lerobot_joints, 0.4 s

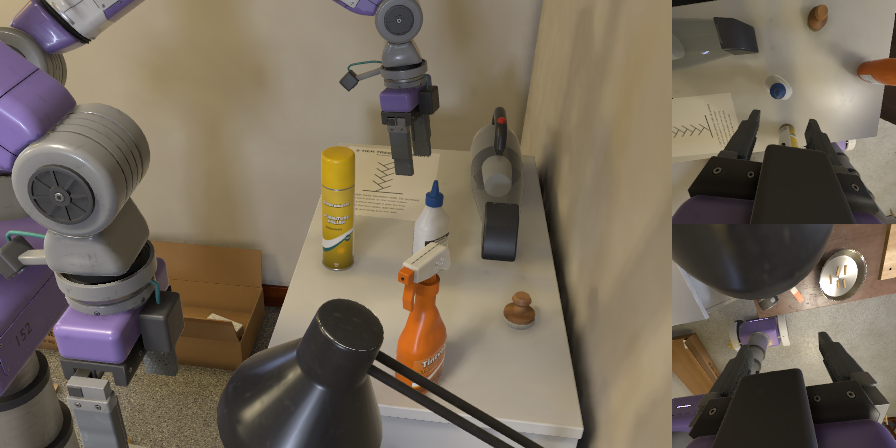R joints 4 12 -8 116 -23 50 3, 382 -293 1133, 0 0 -100, 0 -100 0, 94. L joints 15 44 0 74 -18 51 -24, 575 324 1066, 16 -6 -99, -31 -95 1, 66. Torso joints 357. Camera 609 -669 1572, -13 83 -54, 99 16 0
{"right_j1.pos": 4.2, "right_j2.pos": 12.0, "right_j3.pos": -8.1, "right_j4.pos": 115.7, "right_j5.pos": -23.5, "right_j6.pos": 50.4, "right_j7.pos": 2.6, "right_grip.pos": 100, "left_j1.pos": 15.1, "left_j2.pos": 43.5, "left_j3.pos": 0.5, "left_j4.pos": 74.0, "left_j5.pos": -18.2, "left_j6.pos": 50.7, "left_j7.pos": -24.3, "left_grip.pos": 70, "t1.pos": 357.1}

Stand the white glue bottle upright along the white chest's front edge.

{"right_j1.pos": 4.3, "right_j2.pos": 12.0, "right_j3.pos": -8.1, "right_j4.pos": 115.7, "right_j5.pos": -23.5, "right_j6.pos": 50.4, "right_j7.pos": 2.6, "right_grip.pos": 100, "left_j1.pos": 17.0, "left_j2.pos": 52.3, "left_j3.pos": 4.5, "left_j4.pos": 58.4, "left_j5.pos": -18.5, "left_j6.pos": 58.3, "left_j7.pos": -37.6, "left_grip.pos": 70, "t1.pos": 357.1}
